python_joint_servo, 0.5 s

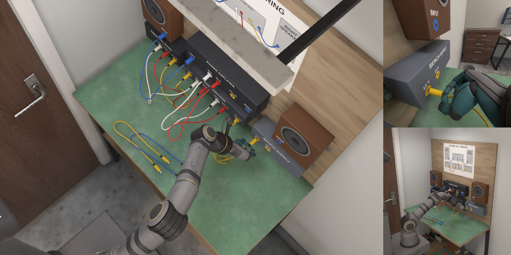R joints 16 52 45 76 89 -67 -14, 672 9 114, 69 6 -72, -5 -99 -14, 0, tips 14 28 90, 16 42 92, 6 38 53. Torso joints 539. Base. Camera 158 -264 1593, 26 29 -92, 74 -67 0
arm.servo_j([0.278, 0.911, 0.784, 1.326, 1.558, -1.163, -0.250])
arm.gripper.move(0.000)
arm.move_thumb(0.014, 0.028, 0.090)
arm.move_index(0.016, 0.042, 0.092)
arm.move_middle(0.006, 0.038, 0.053)
torso.move(0.539)
base.move(0.000, 0.000, 0.000)

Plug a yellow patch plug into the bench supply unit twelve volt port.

arm.servo_j([0.258, 0.941, 0.778, 1.269, 1.555, -1.163, -0.277])
arm.move_thumb(0.017, 0.047, 0.079)
arm.move_index(0.020, 0.024, 0.078)
